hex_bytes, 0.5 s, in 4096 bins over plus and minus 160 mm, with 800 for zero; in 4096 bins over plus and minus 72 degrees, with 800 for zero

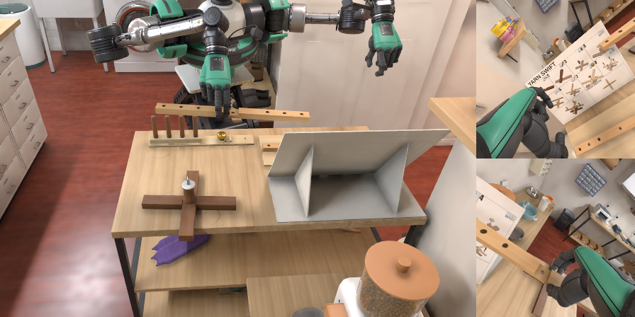R -25 499 868, 2 100 0, 1 0 -100, 22, tips 15 30 124, 23 67 125, 5 67 124, -10 43 56, -22 42 51. L 404 457 1030, 0 100 1, -7 -1 100, 32, tips 16 -15 109, 16 -80 109, 6 -44 74, -10 -40 66, -22 -39 60. Base. Camera 757, 2 61 80, 100 -3 0

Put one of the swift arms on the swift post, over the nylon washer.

3D2B576717FC80A80DED37F38107FA800800800800800800800800800800800800800800800800800800AA1800800800800800800800800800800800800800800800800800800
